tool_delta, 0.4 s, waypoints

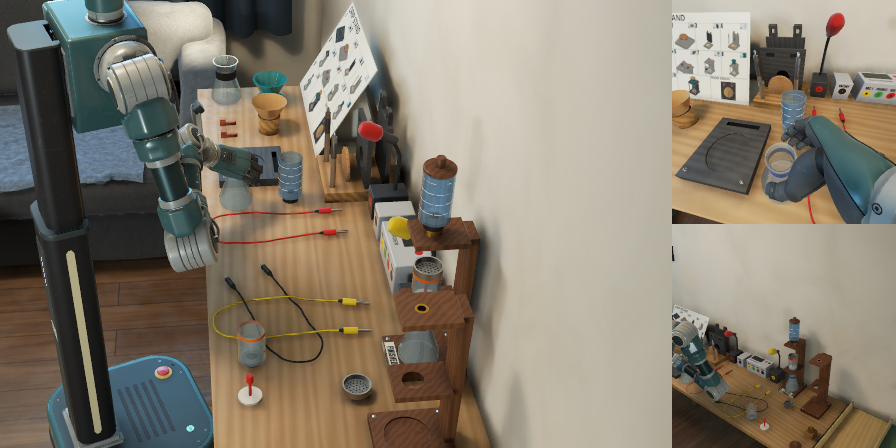R -196 1318 1997, -3 81 59, 100 1 3, 66, tips 14 6 125, 21 87 125, 3 87 125, -12 87 121, -28 98 105. Base. Camera 2175, 2 59 80, 100 -4 0

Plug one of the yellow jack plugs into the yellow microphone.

R502500459500500500501t500500500i500500500m500500500r500501500l500495502 B500500500
